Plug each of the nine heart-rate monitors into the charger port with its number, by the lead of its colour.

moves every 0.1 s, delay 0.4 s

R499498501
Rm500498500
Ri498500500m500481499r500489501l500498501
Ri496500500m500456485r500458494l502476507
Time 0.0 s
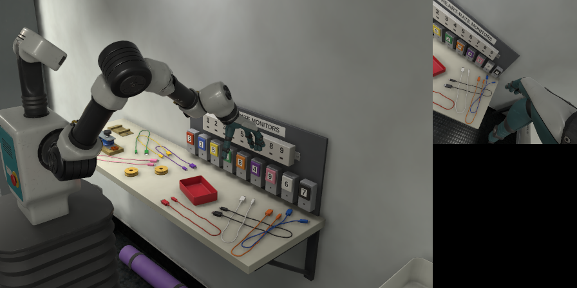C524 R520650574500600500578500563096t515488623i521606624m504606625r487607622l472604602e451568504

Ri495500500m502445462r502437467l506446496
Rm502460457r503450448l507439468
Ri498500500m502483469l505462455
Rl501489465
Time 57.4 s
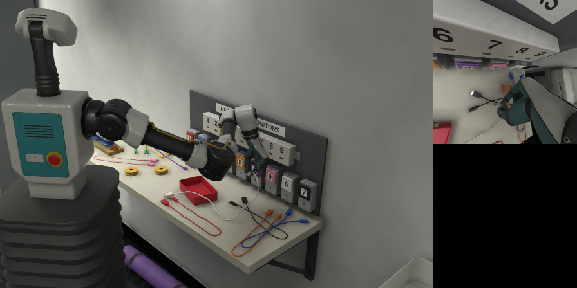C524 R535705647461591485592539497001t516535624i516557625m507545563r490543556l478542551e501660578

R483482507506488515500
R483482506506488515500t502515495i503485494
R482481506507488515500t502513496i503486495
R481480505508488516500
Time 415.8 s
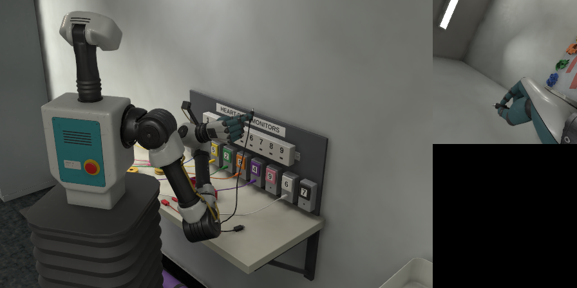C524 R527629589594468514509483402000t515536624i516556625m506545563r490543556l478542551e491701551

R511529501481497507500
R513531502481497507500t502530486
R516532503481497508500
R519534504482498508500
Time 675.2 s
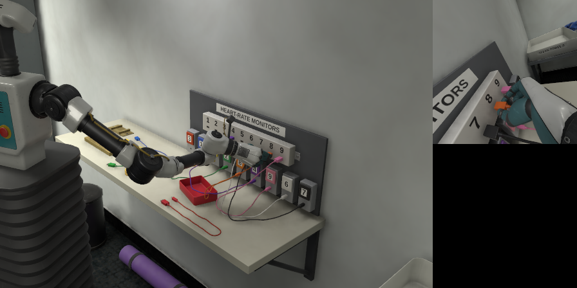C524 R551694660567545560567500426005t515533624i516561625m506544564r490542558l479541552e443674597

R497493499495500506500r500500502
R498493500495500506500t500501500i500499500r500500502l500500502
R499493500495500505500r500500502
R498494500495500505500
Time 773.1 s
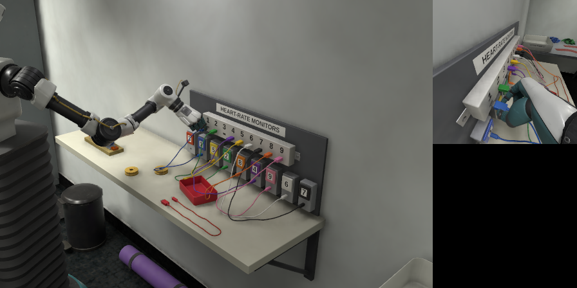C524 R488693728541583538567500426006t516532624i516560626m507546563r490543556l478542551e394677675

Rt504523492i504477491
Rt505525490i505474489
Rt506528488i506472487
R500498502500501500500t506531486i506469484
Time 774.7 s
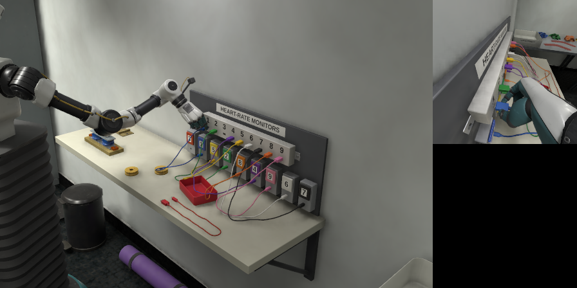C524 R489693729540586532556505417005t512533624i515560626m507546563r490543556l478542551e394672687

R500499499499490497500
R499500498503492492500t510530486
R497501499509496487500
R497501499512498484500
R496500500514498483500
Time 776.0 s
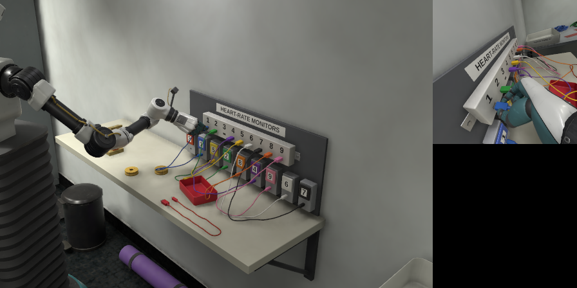C524 R489694728563555555566500425005t515533624i515560626m507546563r490543556l478542551e390683661

hold
hold
R500496502501502500500t504531486i506465483
R501496504502504500500
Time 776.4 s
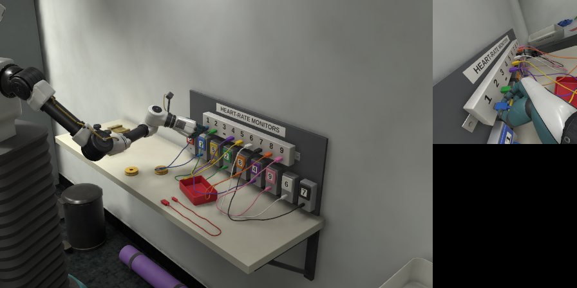C524 R489694728567545559567500425005t514534624i516561626m507546563r490543556l478542551e388684658

R502496506502505500500
R502496507501504500500
R503495507501503500500
R504494507
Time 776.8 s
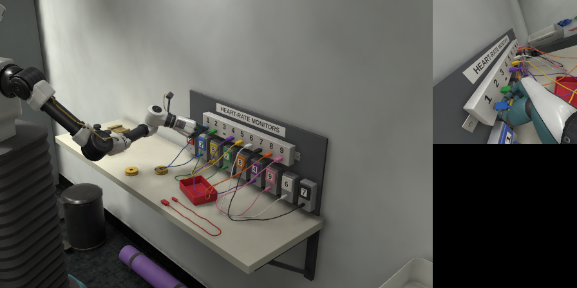C524 R489694728567545559566500425005t514534624i516561626m507546563r490543556l478542551e388684659

R503496507500501499500
R503499507
R503502507
R503502507501500500500
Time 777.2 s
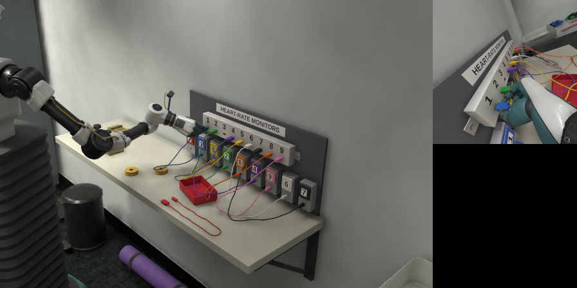C524 R489694729570545555561502421004t511535623i515562626m507546563r490543556l478542551e388685664

R504499507
R504497507
R505495506
R505494506501500499500
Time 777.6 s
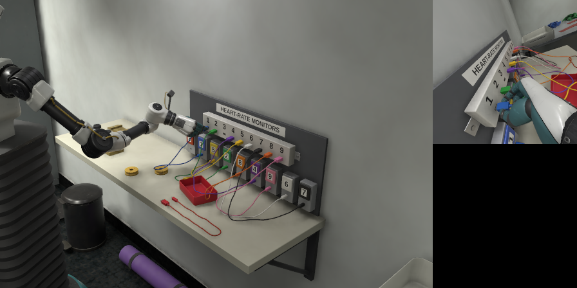C524 R489694729571545554560502420003t511536623i515562626m507546563r490543556l478542551e387685666

R505496506
R505499506
R505501506
R504502506
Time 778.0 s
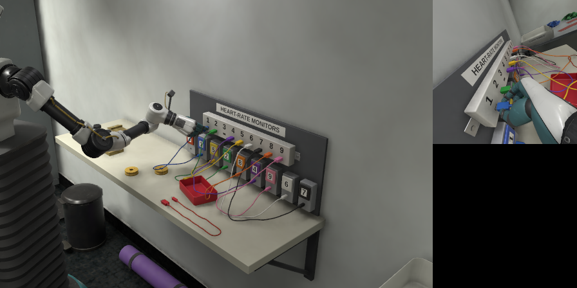C524 R489694729571545554559503420003t510536623i515562627m507546563r490543556l478542551e387685666

R504500507
R504498507
hold
hold
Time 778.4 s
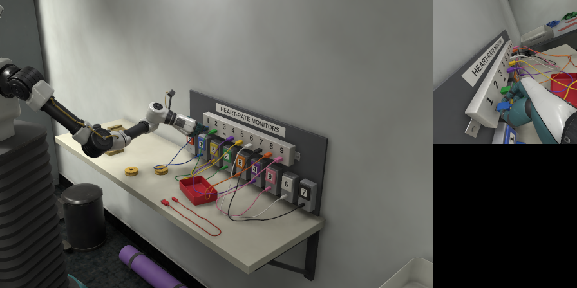C524 R489693729571545554559503419003t510536623i515562627m507546563r490543556l478542551e388685666

hold
R500498502499497498500
R497499499499494498500
R497499499499494498500
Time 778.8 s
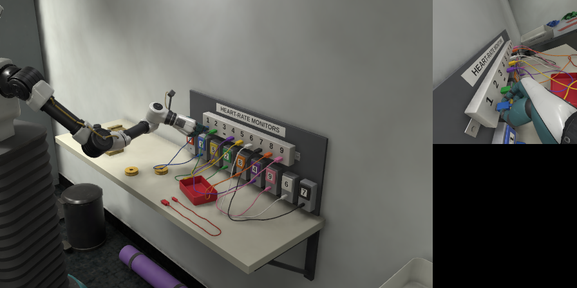C524 R490694729571545554559503419003t510536622i515563627m507546563r490543556l478542551e388685667

hold
hold
hold
Rt506524491i506468486m500499501r500500501l500500501
Rt504509497i502485494m500499505r500499504l501499503
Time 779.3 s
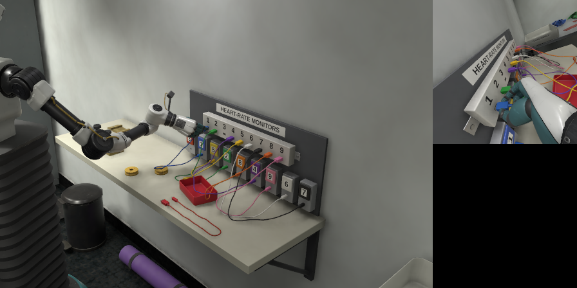C524 R489694729569544557564502423003t512536623i516563627m507546563r490543556l478542551e388684661

R498498501500500500500t503494501i500501498m499499506r500497509l501498507
R498498501t503491501i500505499m499499509r500498505l500499505
Rt503490501i500505499r500499503l500499503
Rt501494501i500504500m500499504r500500503l500500502
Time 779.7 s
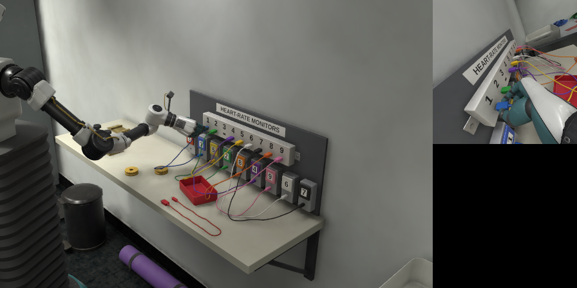C524 R489694729569544558564501423004t512535623i515563627m507545563r490543556l478542551e388684661

Rt500498500i500501500m500500502r500500504
Rr500500504l500500502
Ri500499500r499500504
R499499499500499500500
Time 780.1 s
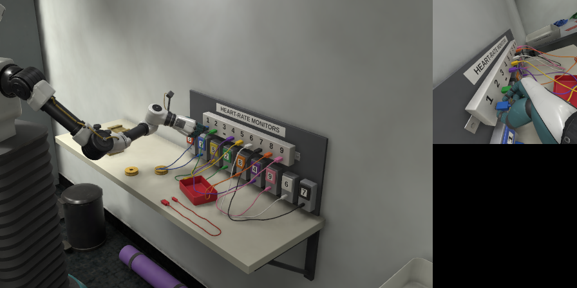C524 R489693729569544558564501423013t515527624i515567625m506543572r490540563l478540557e388684661

hold
R498499499500498499500
R498499499r501500500
R498499499499498500500r501500499
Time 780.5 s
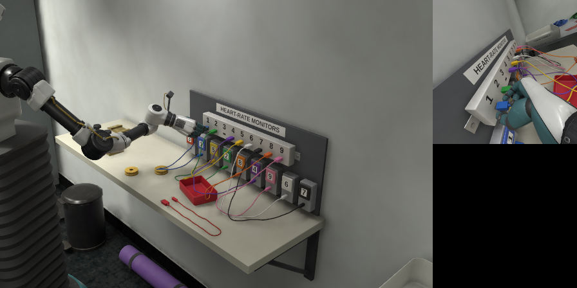C524 R489694729569544558564501423016t515525624i515568625m506543574r490540567l478539559e388684661

hold
R499498499500498499500r500500498
R499498499500499499500
Rr500501499
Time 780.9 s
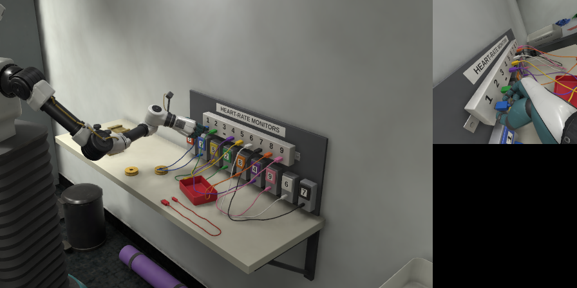C524 R489694729568544559565501424015t515525624i515568625m506543574r490540569l478539559e388684659

hold
hold
Rt500504500i500495500
hold
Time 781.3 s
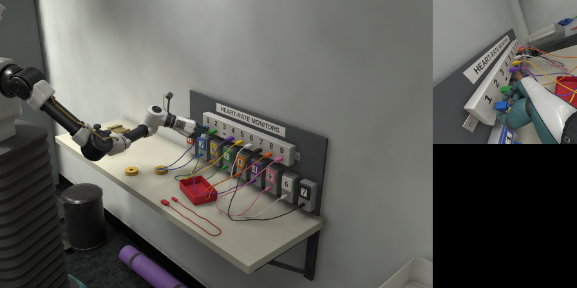C524 R489694728567544560567500426015t515525624i515568625m506543574r490540566l478539559e389684658

Rt500504500i500495500
Rt500504500i500499500
hold
Rt500503500
Rt499504500
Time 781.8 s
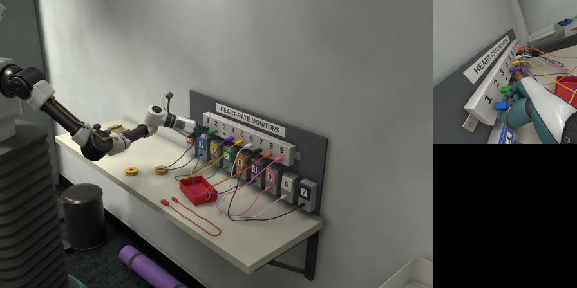C524 R488694728567544560567500426011t516529624i515565626m506543574r490541566l478539559e389684658

hold
Rt500501500i500496499
Rt501513496i502483495m500500498r500500498l501500499
Rt503524490i505472489m500500497r500500497l501500497
Rt503531486i506467485m500500497
Rm500500497r500500497l501500497
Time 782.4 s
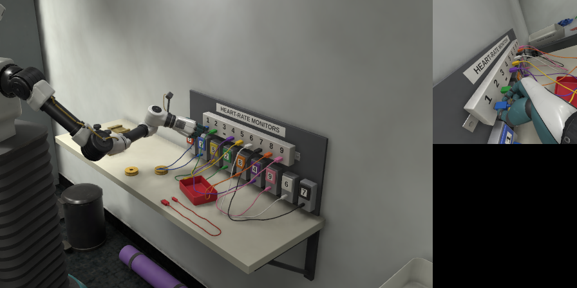C524 R488694728567544560567500426006t515533624i515565626m506543574r490541566l478539559e389684658

Rm500500497r500500497
Rm500500497l500500498
Rt504531486m500500497r499500497l500500498
hold
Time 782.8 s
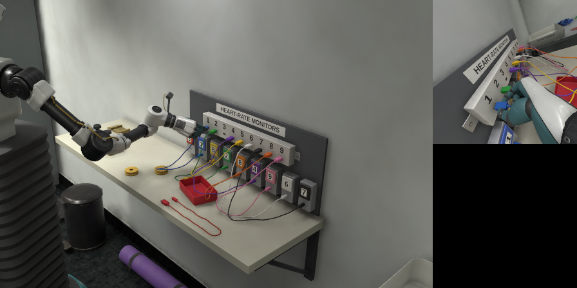C524 R489694728567544560567500426003t515535624i515562625m506544571r490541563l479540557e389684658

Ri506468485m500500497r500501497l500501498
R499498501
R500498502500502500500m500500497r500501498l500501498
R501498504501504501500
R503498505501504501500
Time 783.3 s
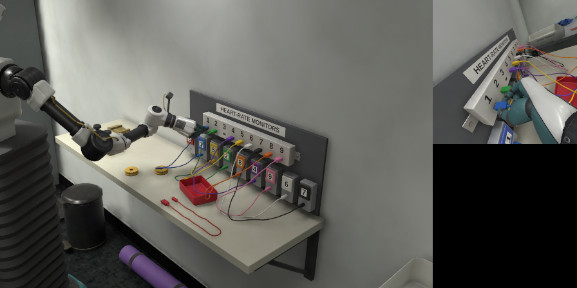C524 R489694728567544560567500426003t515535624i516562625m506544567r490540559l479540554e389684658

R503498506501504501500m500501499r500501499l500501499
R504497507501503500500
R505497507501503500500
R504499507
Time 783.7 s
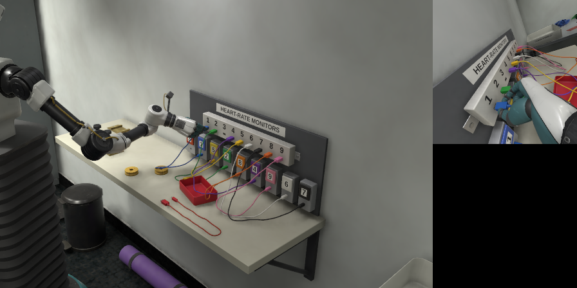C524 R489694729568544558564501423003t514535624i515562625m506544564r490541557l478541552e388684660

R504502507
R504504507
hold
R505500506500501500500
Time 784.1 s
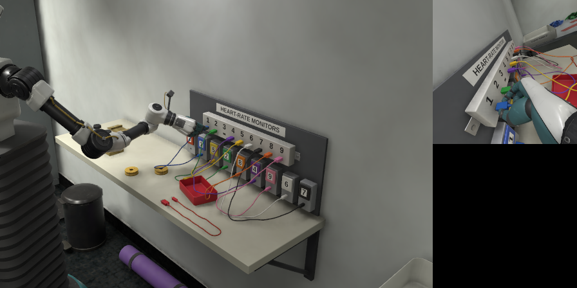C524 R489693729570544556561502421003t513535624i515562625m506545563r490542556l478542551e388685664

R505498506
R506496505
hold
R506499505
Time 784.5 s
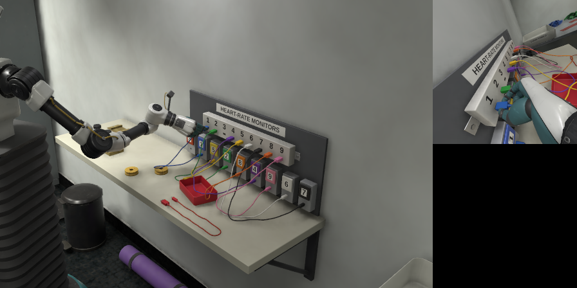C524 R489694729571544555561502421003t514535624i515563625m506545563r490542556l478542551e387685665

R506502505
R506503505501501500500
hold
R506501506
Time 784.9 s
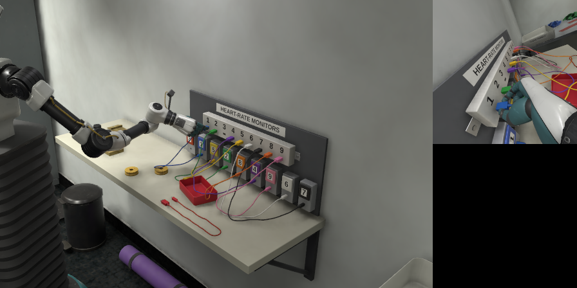C524 R489693729571545555560502420003t513535624i515562625m506545563r490542556l478542551e388685666

R506500506
R505499506
hold
hold
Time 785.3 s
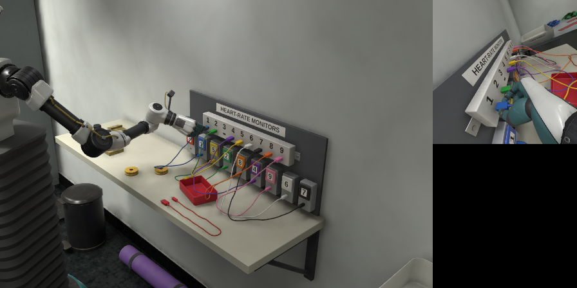C524 R489694729571544554559503420003t513535624i515562625m506545563r490542556l478542551e387685667

R504500503499497499500
R502500500498493498500
R500500498498492498500
R498500497499494498500
R497500498
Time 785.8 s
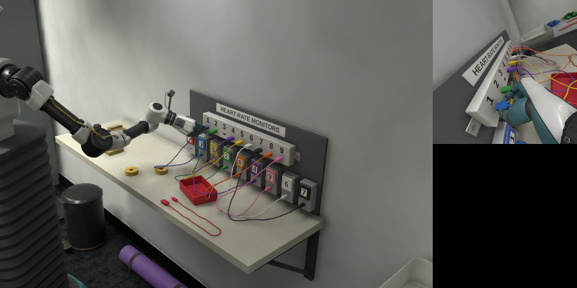C524 R489693729571544554559503420003t513535624i515562625m506545563r490542556l478542551e387685667

R497499498
hold
hold
R498498500t503531486r499501500
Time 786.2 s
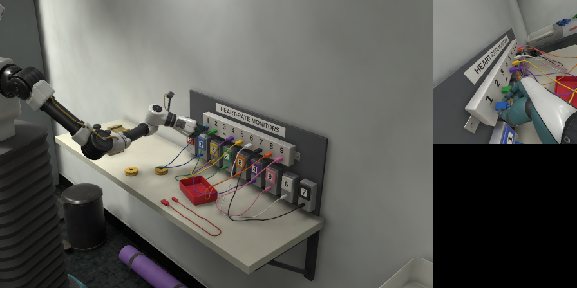C524 R489694729567544560566500425004t515534624i515562625m506545563r490542556l478542551e389684660

R499498500499500501500t501522491i504477491m500500502r500500501l500499501
R499497500498500502500t500505497i501493497m500499504r500499503l501499503
R499495499496500504500t499492500i500505500m500499509r500498508l501498507
R498493499495500505500t499491500i500507500m500499506r500499505l500499505
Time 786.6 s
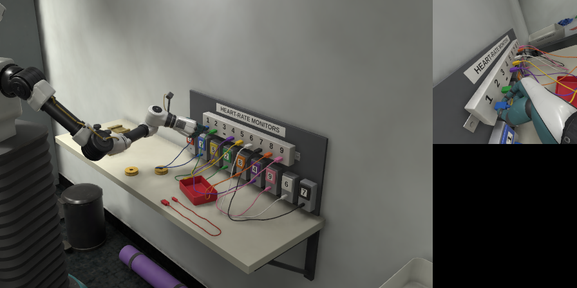C524 R489694729567544560567500425004t516534624i515562625m506545563r490542556l478542551e389684658

R497492499495499505500t499491500i499508500l500499502
R497493499495500505500t500496500i500504500m500500502r500500502l500500502
R498494499495500506500i500501500m500500502
R498493500495500506500t500501500m500500502r500500502
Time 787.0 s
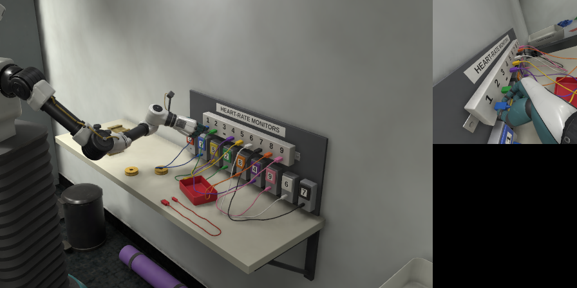C524 R489694729566547559567500425007t516531624i515563625m506543567r490541560l479540554e389683659

R499493500495500505500i500499500m500500502r500500502l500500501
R498494500495500505500
R498494499495500506500
R497492498495500506500l501499501
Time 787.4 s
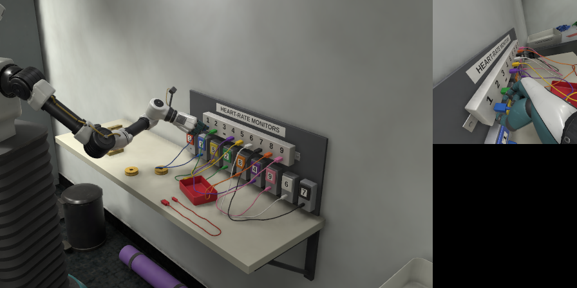C524 R488692728562556555567500426018t515524624i515570625m507543572r490541564l478540558e391682661

R497490496494500506500
R495487493493500507500
R493484490492500508500
R491483488492500509500
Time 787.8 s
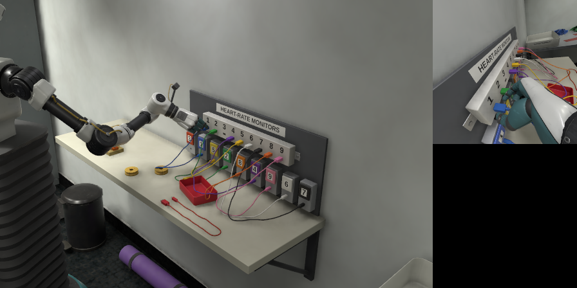C524 R488691728557565551567500426016t515525624i515569625m507543574r490541566l478540559e392680663

R491483488492500509500
R492484489493500508500
R493485490493500507500
hold
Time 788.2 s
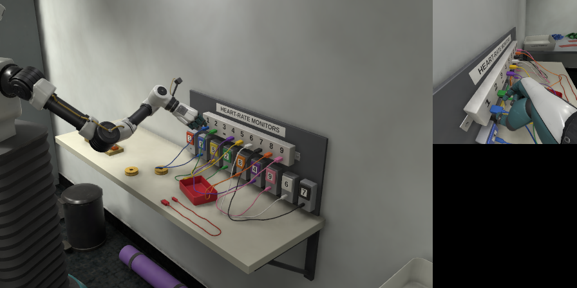C524 R486687725550574545567500426016t515525624i515569625m507543574r490541566l479539560e395677664

R497495498
hold
R499498500
hold
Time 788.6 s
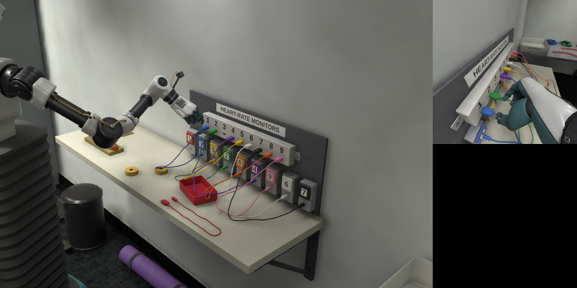C524 R483682720541583537567500426016t515525624i515569625m507543574r490541566l479539560e398672663

R496497498499500500500t500502500i500498500
R490493493496500499500t501511498i501489498m500501499r500500498l500501498
R485495489493501499500t500503500i500497500m500501501r500499500l500500499
R482503487492501501500t501512497i501488497m500500498r500500498l500500498
R482509489493501502500t500496501i499504501m500500501r500500501l500500501
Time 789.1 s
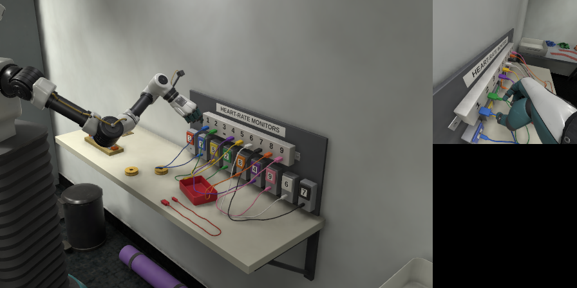C524 R483681720540585536567500426016t515525624i515569625m507543574r490541566l479539560e399672663

R486510491494501503500
R491507494496501502500
R495503497
hold
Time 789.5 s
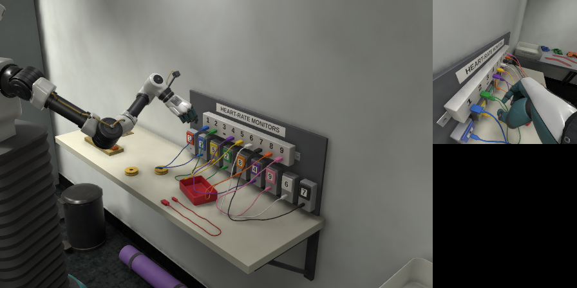C524 R477681715540588528566494425002t516534623i516559623m507543573r490540565l479539558e399672660

hold
hold
B500500496
B500500486
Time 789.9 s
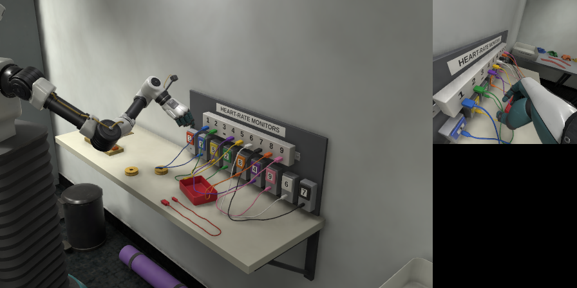C524 R474684713538589523566492425012t515528624i515566625m507544574r490540566l479539560e398673658

B500500470
R499498500 B500501454
B500501440
B500501431
B500500426
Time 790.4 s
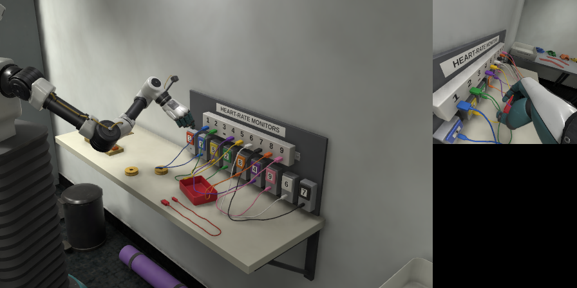C524 R475684709539590522564492423013t515527624i515566625m507544574r490540566l479539560e397673656

B500500425
B500500427
B500501436
B500501446
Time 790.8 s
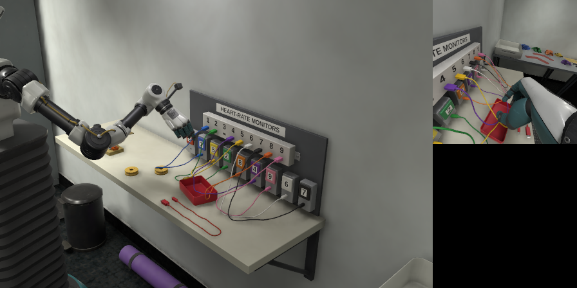C524 R477684676542590515550492414013t515527624i515566625m507544574r490540566l479539560e392673640

B500500460
B500500475
hold
hold
